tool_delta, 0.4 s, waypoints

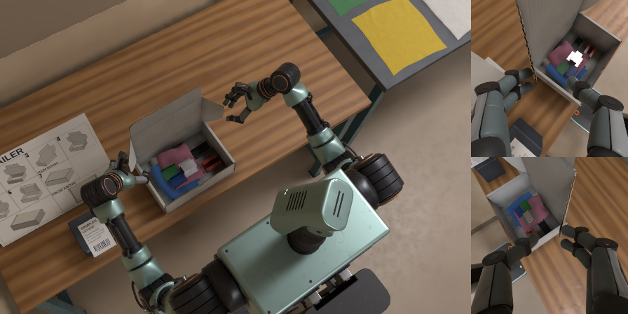R 69 1426 729, -62 78 -6, -5 3 100, 33, tips 0 -25 146, 12 25 147, -12 24 147. L -216 1456 540, 24 79 56, 94 -5 -34, 50, tips 0 34 146, 12 -32 147, -12 -33 146. Base. Camera 2476, 6 93 37, 100 -6 0

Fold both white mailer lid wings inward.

R544504451513502481497t500501500i500498500m500499500 L497495497500500500501t500500500i500499500 B500500500
